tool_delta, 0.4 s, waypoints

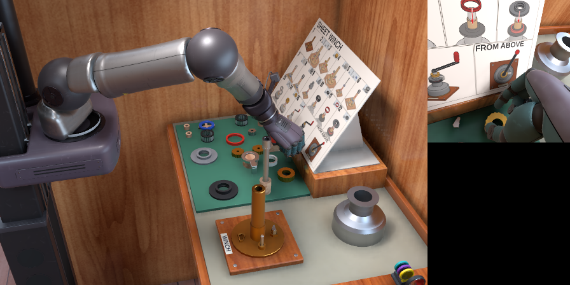R 183 857 1182, 6 94 32, 86 12 -49, 13, tips 15 27 124, 15 66 125, 6 44 74, -10 40 66, -21 39 60. Base. Camera 954, -2 57 82, 100 3 0

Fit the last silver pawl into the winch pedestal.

R517474538480513573501t500500500i500500500m500500501r500500501l500500501 B500500500
